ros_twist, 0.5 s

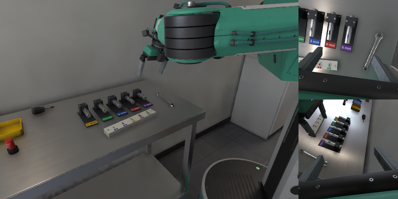R 584 -232 289, 55 65 -52, 83 -38 41, 110. L 601 -4 170, 30 -14 -94, -69 -72 -12, 110. Camera 461 772 432, 17 -88 -45, -98 -18 -1

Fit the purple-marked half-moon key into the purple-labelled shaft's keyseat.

finished: true
